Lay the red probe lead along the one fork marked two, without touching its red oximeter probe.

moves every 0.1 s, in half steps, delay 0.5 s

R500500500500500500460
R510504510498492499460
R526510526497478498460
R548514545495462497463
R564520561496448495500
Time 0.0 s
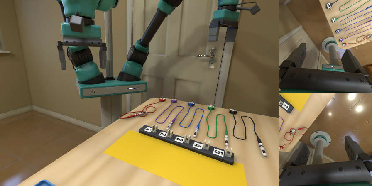C517 R462516360500600499410500457094 L587494420500600501410500457094

R576526573494438494500
R584530579493432492500
R591530586496428491500
R590530585497430489500
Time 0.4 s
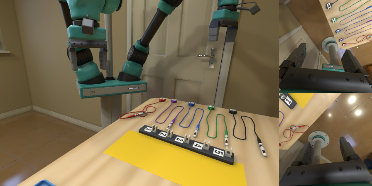C517 R466517364501600497416500447066 L587494420500600501410500457094

R590534588497428489500
R589534587500428488500
R587534586501428489500
R589536587501428489500
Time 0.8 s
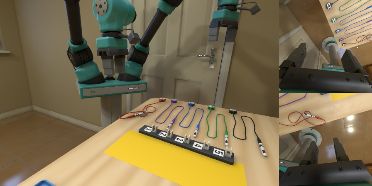C517 R483523381508600495450499413042 L587494420500600501410500457094

R587542586504428489500
R583544584506428490500
R578548578506432490500
R566552570507440492500
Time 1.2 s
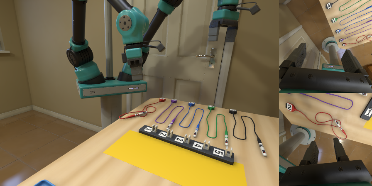C517 R503531400517599500504500400042 L587494420500600501410500457094

R548552550506450494500
R527546529505464496500
R513532514504478498500
hold
